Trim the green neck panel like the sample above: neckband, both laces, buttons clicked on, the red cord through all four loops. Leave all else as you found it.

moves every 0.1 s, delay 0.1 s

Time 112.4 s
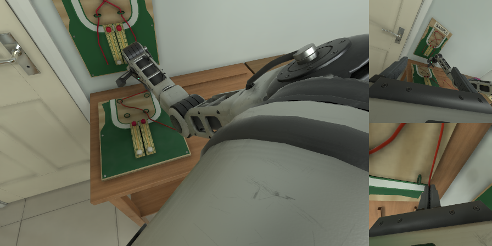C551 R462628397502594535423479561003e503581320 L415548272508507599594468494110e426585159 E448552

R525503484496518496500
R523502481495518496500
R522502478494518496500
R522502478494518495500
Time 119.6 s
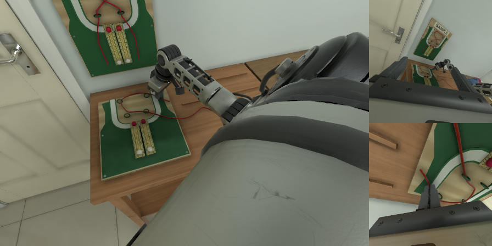C551 R471628386471594519445500417002e534586323 L415548272508507599594468494110e426585159 E448552

R474498526501518500500
R474500526501519500500
R473501526500519500500
R472501523500517501500
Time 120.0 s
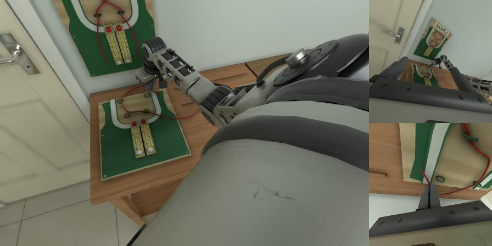C551 R461626397477594525426500433002e519581328 L415548272508507599594468494110e426585159 E448552

R475500512501511500500
R480501501501505500500
R488501498
hold
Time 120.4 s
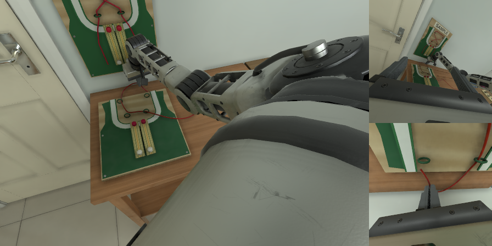C551 R450626403482594529415500447002e506572330 L415548272508507599594468494110e426585159 E448552

hold
hold
hold
R502502496
R503504492
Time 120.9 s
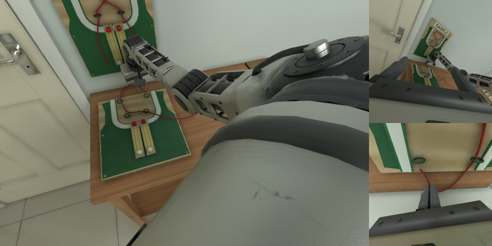C551 R449627402481594529415500447002e505572330 L415548272508507599594468494110e426585159 E448552

R504504490
R505503491
R507502491
R509502492499501500500
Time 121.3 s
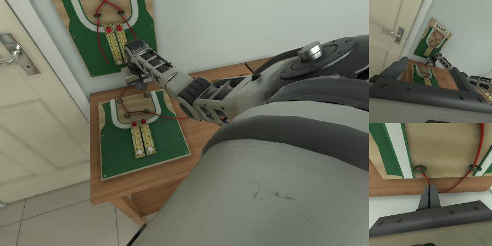C551 R451628398481594529415500447002e509578327 L415548272508507599594468494110e426585159 E448552

R510502492499507500500
R511503492500512500500
R510504492500515499500
R509503493500515499500
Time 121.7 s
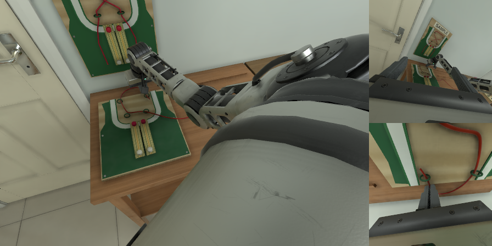C551 R456629395485594531409500458002e513582324 L415548272508507599594468494110e426585159 E448552

R506502496500510500500
R502501498500504500530
hold
hold
